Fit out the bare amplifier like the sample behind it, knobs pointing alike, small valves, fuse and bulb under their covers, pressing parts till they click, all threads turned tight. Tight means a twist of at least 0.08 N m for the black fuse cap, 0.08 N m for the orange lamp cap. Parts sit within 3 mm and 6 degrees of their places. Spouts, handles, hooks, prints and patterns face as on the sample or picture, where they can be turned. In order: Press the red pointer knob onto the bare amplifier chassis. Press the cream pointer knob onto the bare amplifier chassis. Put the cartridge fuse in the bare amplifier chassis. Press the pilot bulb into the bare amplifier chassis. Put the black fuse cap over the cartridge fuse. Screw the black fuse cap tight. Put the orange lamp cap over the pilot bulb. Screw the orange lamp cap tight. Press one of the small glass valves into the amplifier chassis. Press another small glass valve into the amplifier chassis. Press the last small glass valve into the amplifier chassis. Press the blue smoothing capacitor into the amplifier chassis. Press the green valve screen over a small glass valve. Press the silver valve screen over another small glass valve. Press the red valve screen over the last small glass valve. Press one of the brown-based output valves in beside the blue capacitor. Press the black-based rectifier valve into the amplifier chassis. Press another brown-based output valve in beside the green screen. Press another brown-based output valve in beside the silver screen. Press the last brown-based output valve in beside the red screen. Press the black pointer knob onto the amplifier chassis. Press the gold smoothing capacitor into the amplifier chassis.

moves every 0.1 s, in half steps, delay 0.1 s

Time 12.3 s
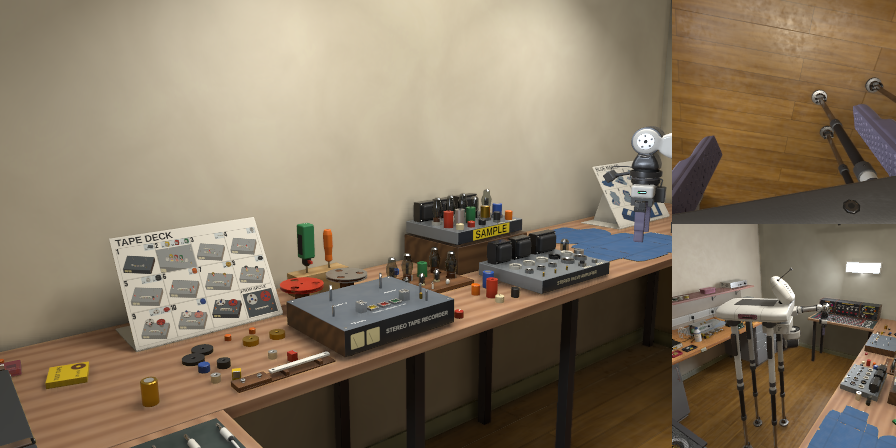C511 R686586613500600500554499584109e761545567

hold
B500501499
B502504498
B504508496
B506512495
B507516492
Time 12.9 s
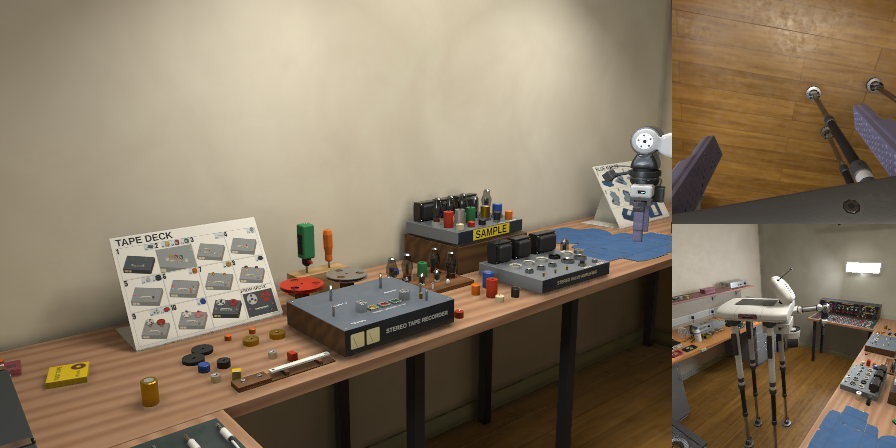C511 R685586613500600500555500584109e760545566

B509520490
B511523488
B513527487
B514530485
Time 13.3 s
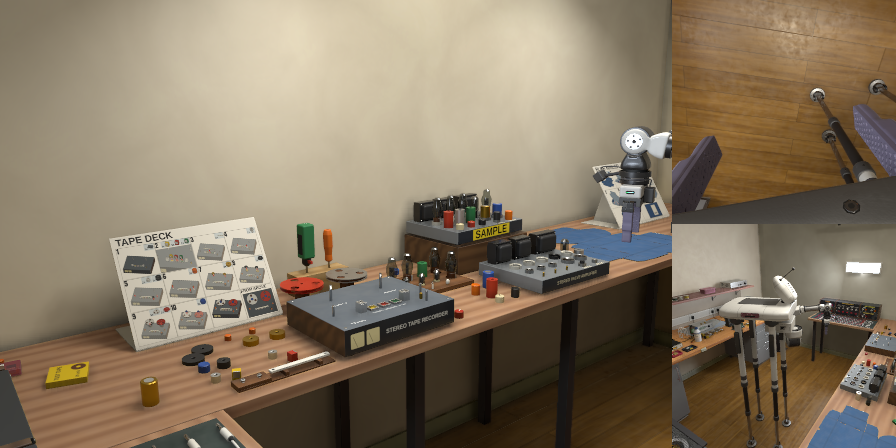C511 R678586612500600500557500582109e752545564

B515533483
B517536482
B518539481
B520541479
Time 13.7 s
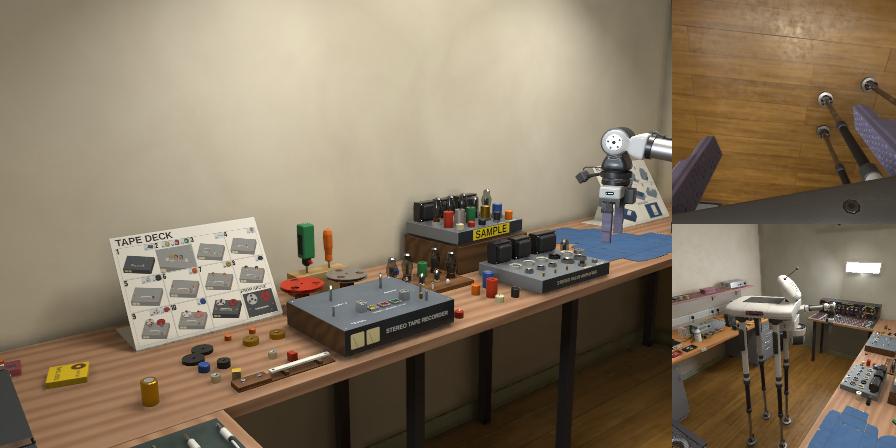C511 R666586612500600500560500580109e738545560

B521543478
B522545477
B522546477
B522547476
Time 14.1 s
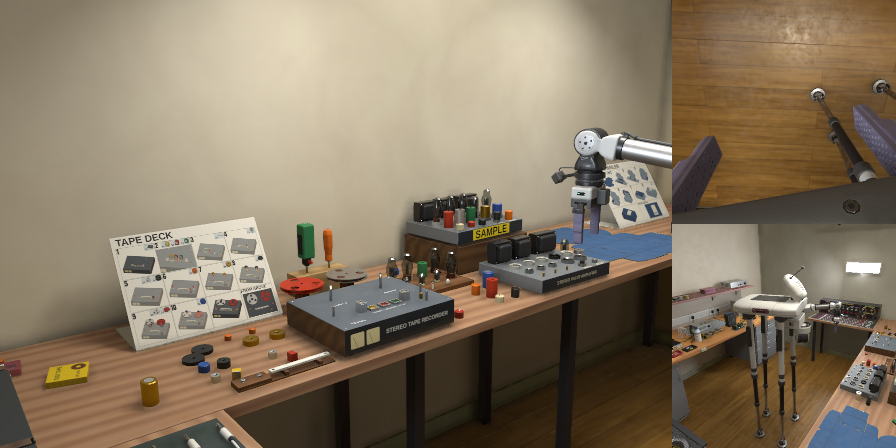C511 R650586612500600500565500576109e718545556

B523548476
B523548476
B523548476
B523548476
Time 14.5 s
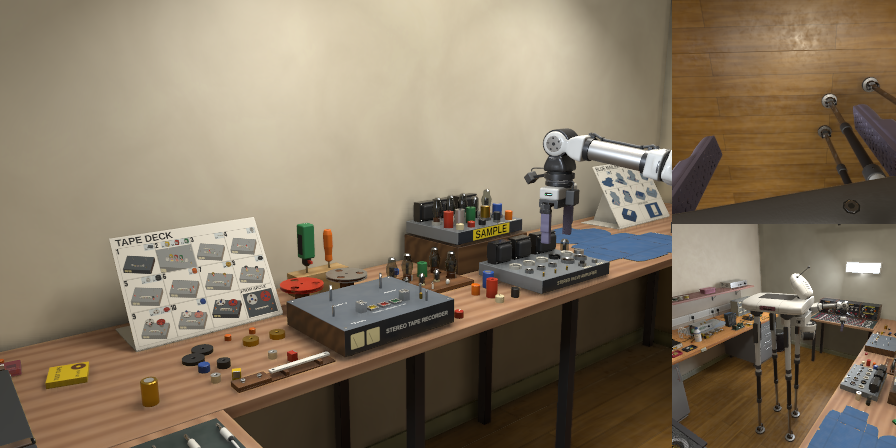C511 R632586613500600500570500571109e696545553

B523547476
B522546477
B521545477
B520543478
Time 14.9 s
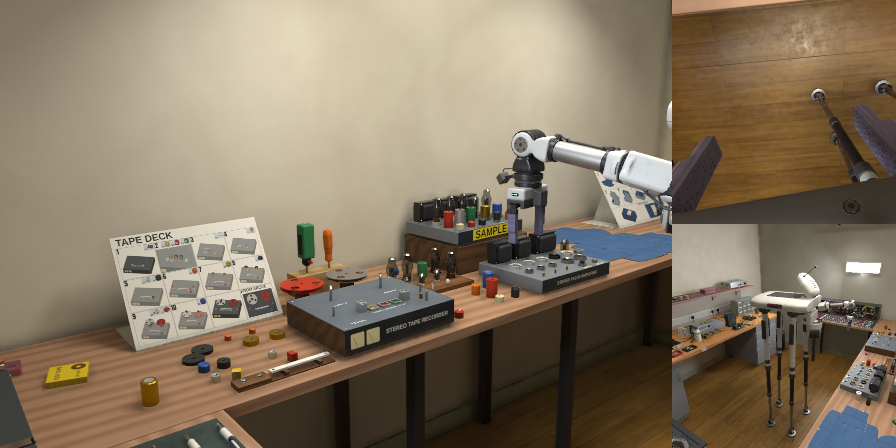C511 R614586616501600500575499567109e675545551

B520541479
B519539481
B517537482
B516534483
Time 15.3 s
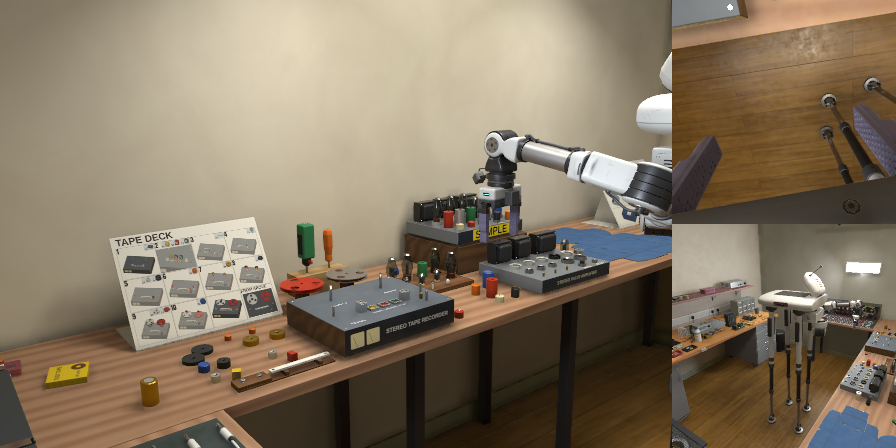C511 R599586619500600500578500562109e655545551

B514530484
B513527486
B511524488
B509520490
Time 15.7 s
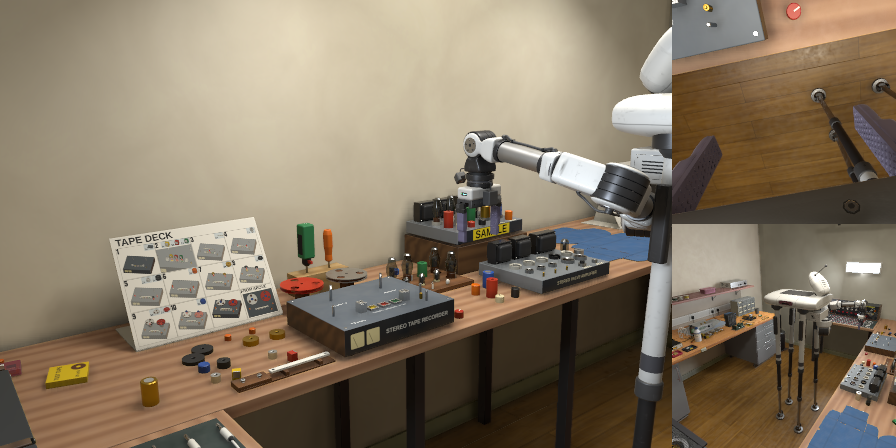C511 R587586622501600500581499559109e641545552

B507516492
B506512494
B504508496
B502504498
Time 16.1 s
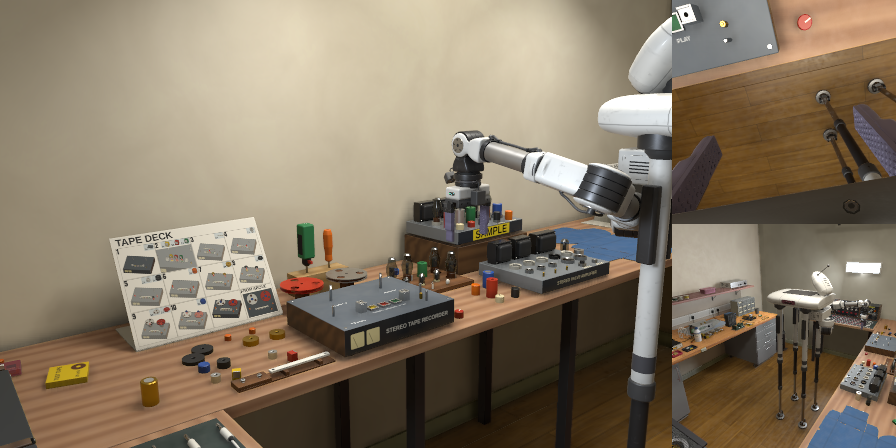C511 R581586624500600500582500557109e633545552

hold
hold
hold
hold
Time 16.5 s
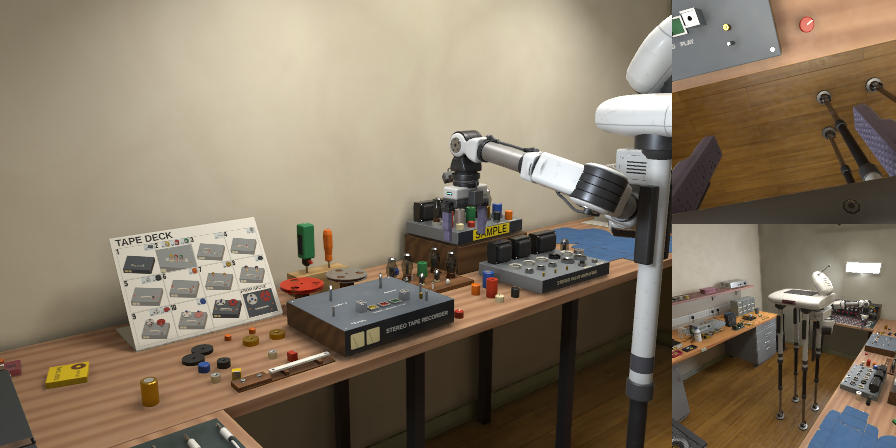C511 R580586624500600500583500556109e632545552

R500482500500506500460
R502460504500514500460
R502440516500522500460
R503440533500528500460e481474527
R504484552500532500460e468490533
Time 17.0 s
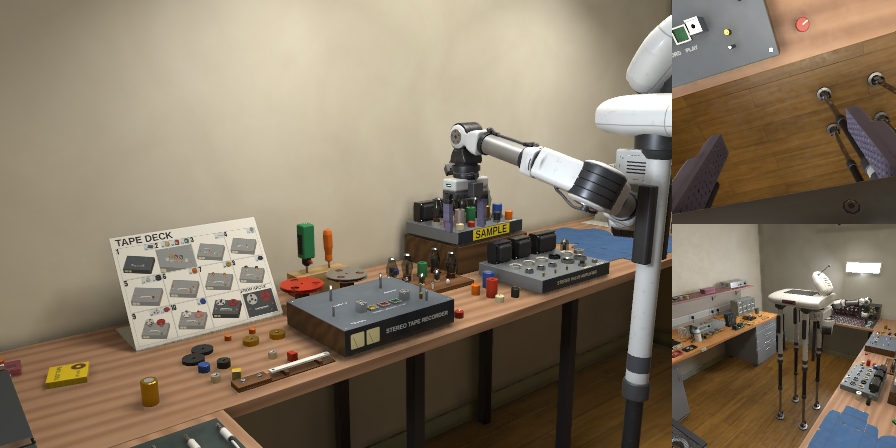C511 R580580625500600500587500550091e631543554

R505542565500534500462e460514529
R506588562500536500500e458542519
R504600550500536500500e461550516
R503604540500536500500e467556509
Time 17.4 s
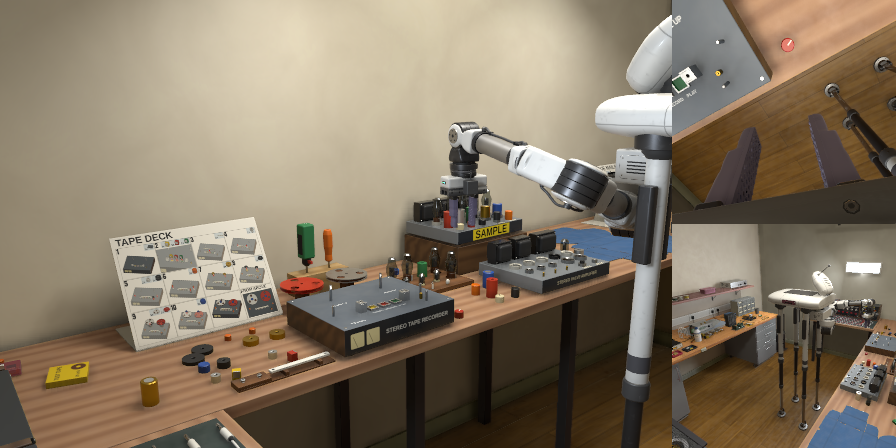C511 R581584637500600500596500528039e624544560

R501606534500536500500e470558510
R501610528501538502500e475560508
R501610523501538502500e479562507
R501610519500536500500e483558505
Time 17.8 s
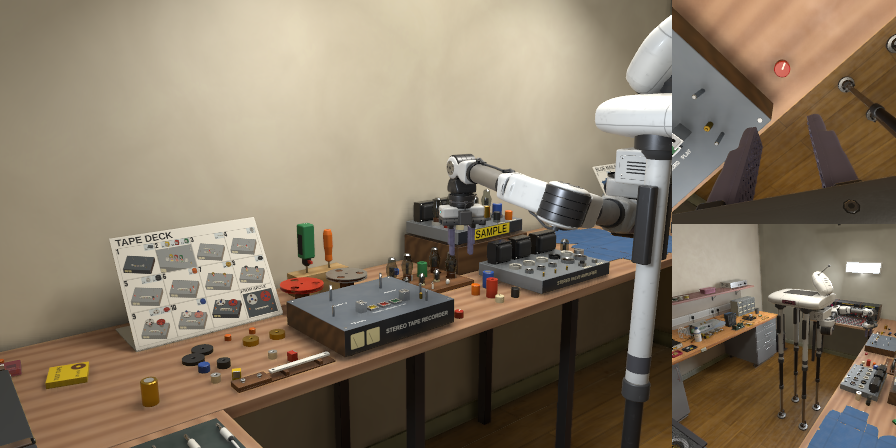C511 R582605644500600500600500503039e617556562

R500610515500534500500e485558506
R500606511500534500500e488556507
R499596507501532502500e494550502
R500576504501526502500
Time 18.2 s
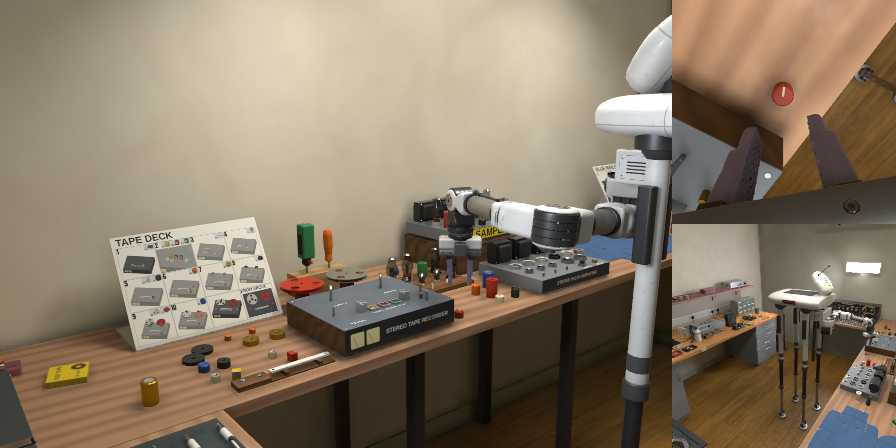C511 R582627647500600500598500478039e614568563

R500556500500518500500
R500526500500510500500
R500512500
hold
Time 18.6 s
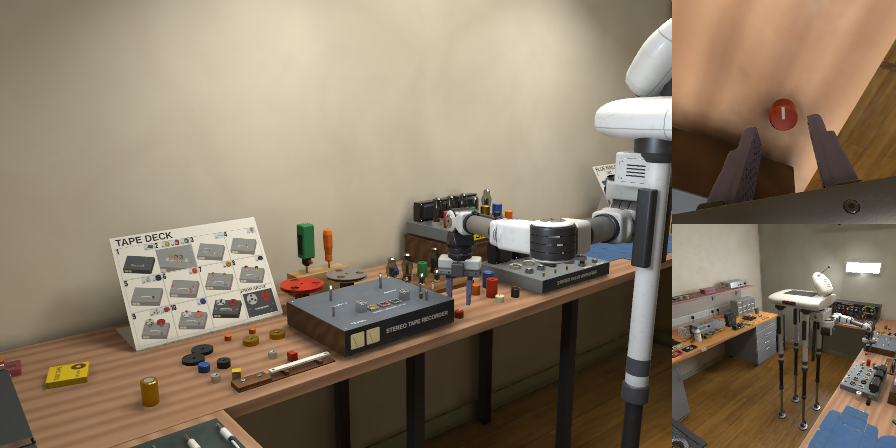C511 R582639648500600500594500465039e614574563

hold
R500518500
R498534501
R498542501
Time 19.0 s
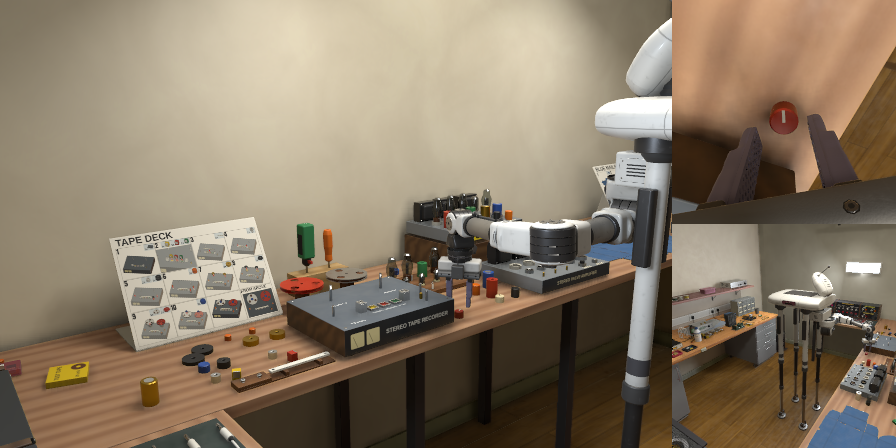C511 R582641648500600500593500464039e614575563

R500534500
R500520500
R500508500
hold
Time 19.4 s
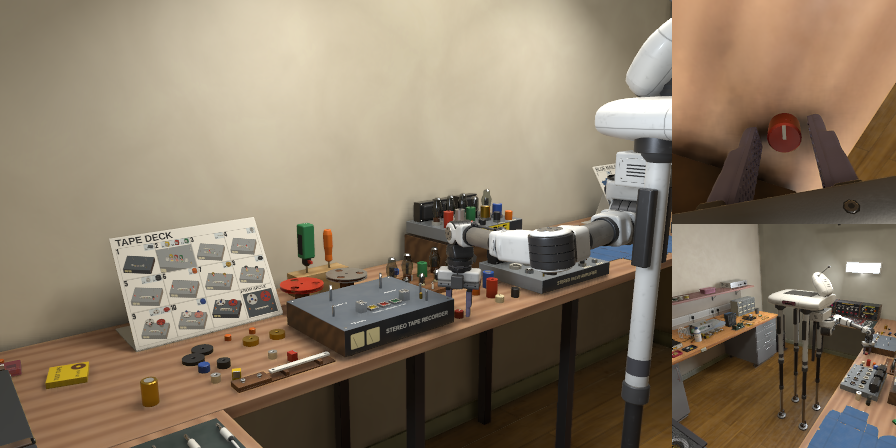C511 R582647648500600500593500465039e613579564

hold
hold
R500500500500500500461
hold
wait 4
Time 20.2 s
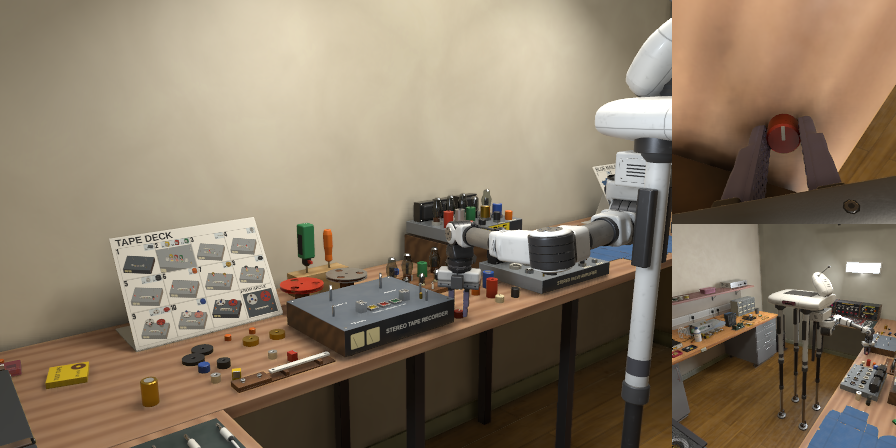C511 R582647648500600500593500465024e613579564

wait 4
R503480501500496500500
R506458504500490500500
R521436515500482500500
R541428526500476500500e494458507
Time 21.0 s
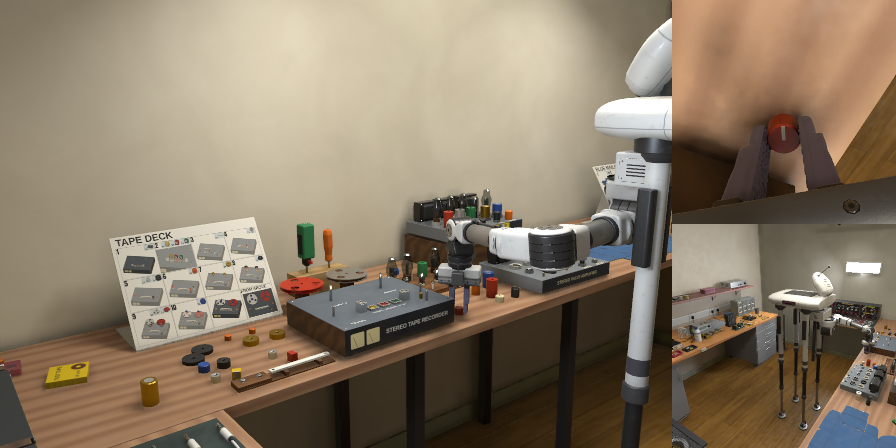C511 R583644648500600500595500467024e613577564

R565432542500470500500e488454518
R580444551500466500500
R592462559499466498500
R596468564502466499500
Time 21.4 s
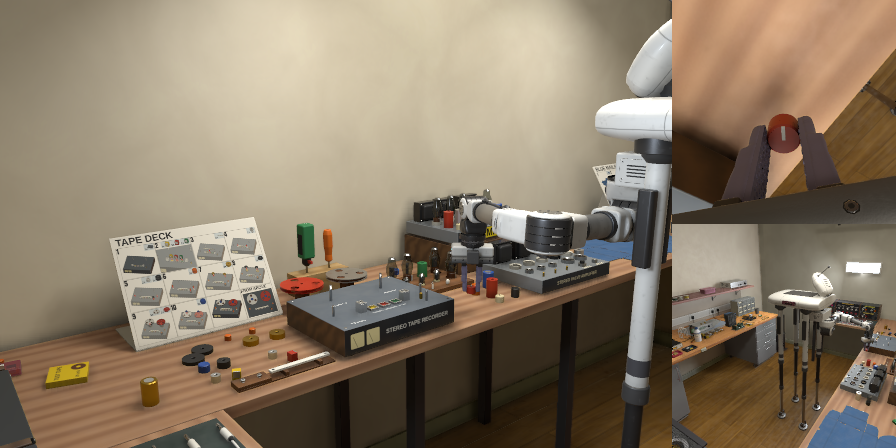C511 R594631655499600500599501486024e611570567

R598480565502466499500e465478558
R599486567502466499500e463476572
R599490567499466498500e459478584
R601496566501466497500e462484591
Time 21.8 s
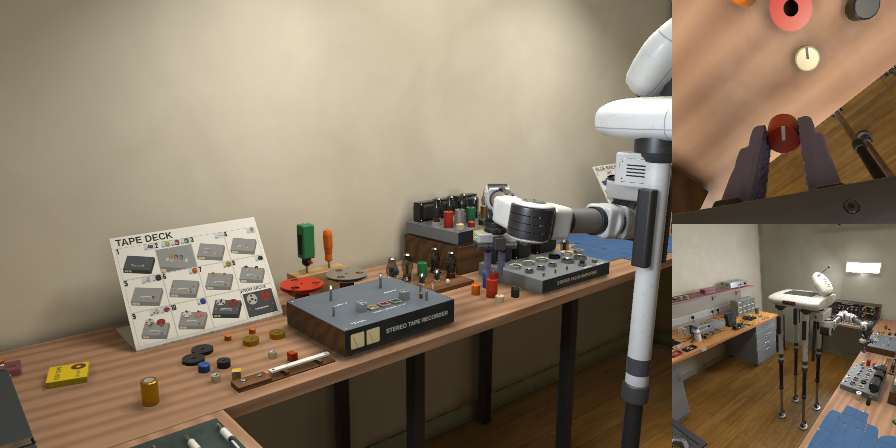C511 R613625668499600500600501510024e605565578

R600498565502464499500e466482601
R600500565502464499500e469484608
R598502565502466499500e476482620
R599506567502466499500
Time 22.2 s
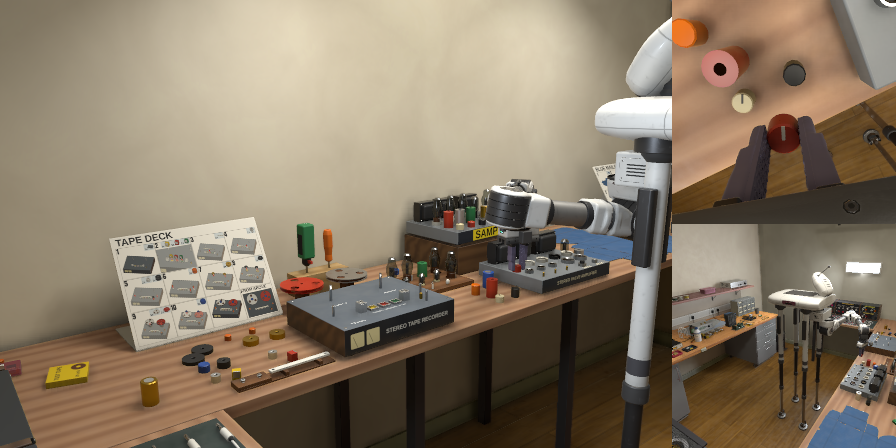C511 R633625681499600500594501533024e597561598

R599508567502466499500
R598508565502466499500
R595510562501466497500e511490632
R586510557501468497500
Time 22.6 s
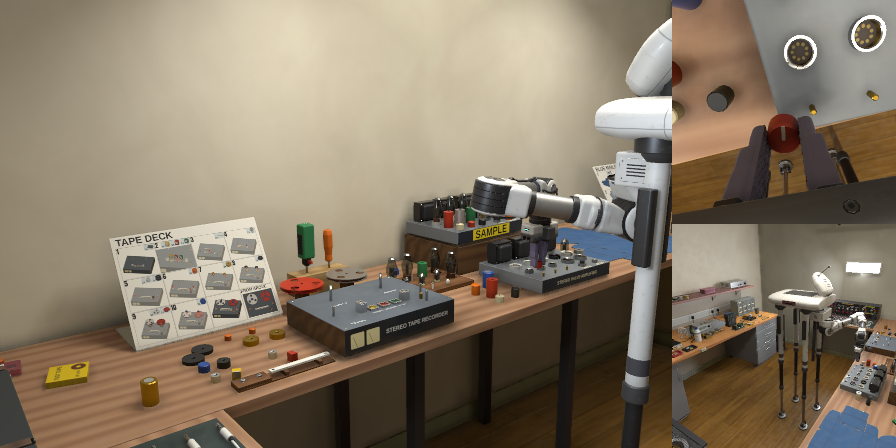C511 R653626694499600500584500554024e595559625

R568508545502476499500
R551506533500482500500
R527504517500490500500
hold
